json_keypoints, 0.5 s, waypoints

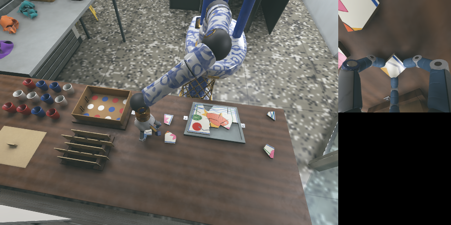R 540 -263 5, -1 -1 -100, 40 -91 1, 43, tips 0 -30 133, 25 14 132, -26 15 133. Base. Camera 873 -97 753, -52 -8 -85, -15 99 0
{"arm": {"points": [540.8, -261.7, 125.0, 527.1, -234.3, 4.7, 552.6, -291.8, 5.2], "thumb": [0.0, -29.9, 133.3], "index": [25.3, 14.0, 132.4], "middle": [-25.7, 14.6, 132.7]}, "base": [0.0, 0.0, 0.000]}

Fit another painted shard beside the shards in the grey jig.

{"arm": {"points": [539.4, -254.4, 143.0, 528.5, -233.1, 22.9, 548.7, -277.1, 23.0], "thumb": [0.0, -21.4, 130.0], "index": [13.7, 7.6, 126.3], "middle": [-13.4, 7.7, 126.7]}, "base": [0.2, 0.0, 0.000]}
